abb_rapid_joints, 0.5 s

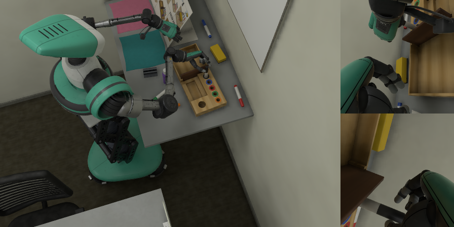R joints 44 20 -69 79 -22 -88 21, 567 -193 126, 21 -88 -42, 97 23 -2, 19, tips 15 23 124, 15 71 125, 6 44 73, -10 40 66, -22 39 60. L joints 34 28 -40 94 51 -53 -45, 546 53 151, 45 1 -89, -26 96 -12, 27, tips 15 -26 124, 24 -68 126, 6 -67 125, -10 -40 66, -21 -39 60. Torso joints 450. Base. Camera -141 -890 1761, 22 34 -92, 79 -61 -4
T_ROB_R: MoveAbsJ [44.1,20.4,-68.7,79.4,-21.7,-87.9,20.6], vmax, fine, tool0;
T_ROB_R: g_MoveTo 19.1;
T_ROB_R: Set_thumb [15.1,23.4,123.8];
T_ROB_R: Set_index [15.0,70.8,125.2];
T_ROB_R: Set_middle [6.5,44.2,73.2];
T_ROB_R: Set_ring [-10.1,40.2,65.9];
T_ROB_R: Set_little [-21.8,38.8,59.9];
T_ROB_L: MoveAbsJ [33.7,28.1,-40.3,94.5,51.3,-53.5,-45.5], vmax, fine, tool0;
T_ROB_L: g_MoveTo 26.6;
T_ROB_L: Set_thumb [14.9,-25.9,124.4];
T_ROB_L: Set_index [24.1,-67.6,125.6];
T_ROB_L: Set_middle [6.4,-67.3,125.4];
T_ROB_L: Set_ring [-10.1,-40.3,66.1];
T_ROB_L: Set_little [-21.0,-39.4,59.7];
Set_torso [449.7];
Set_base [0.0,0.0,0.0];

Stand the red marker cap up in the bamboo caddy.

T_ROB_R: MoveAbsJ [41.6,26.3,-59.9,86.0,-15.9,-85.2,25.9], vmax, fine, tool0;
T_ROB_R: g_MoveTo 19.0;
T_ROB_R: Set_thumb [15.3,23.3,123.8];
T_ROB_R: Set_index [14.8,70.1,125.1];
T_ROB_R: Set_middle [5.7,43.8,73.8];
T_ROB_R: Set_ring [-10.1,40.6,66.2];
T_ROB_R: Set_little [-21.5,38.8,59.1];
T_ROB_L: MoveAbsJ [33.8,28.0,-40.4,94.5,51.2,-53.5,-45.4], vmax, fine, tool0;
T_ROB_L: g_MoveTo 26.4;
T_ROB_L: Set_thumb [14.9,-26.0,124.4];
T_ROB_L: Set_index [24.5,-67.5,125.8];
T_ROB_L: Set_middle [6.4,-67.4,125.4];
T_ROB_L: Set_ring [-10.1,-40.2,65.7];
T_ROB_L: Set_little [-21.3,-38.6,58.9];
Set_base [0.2,0.0,0.0];
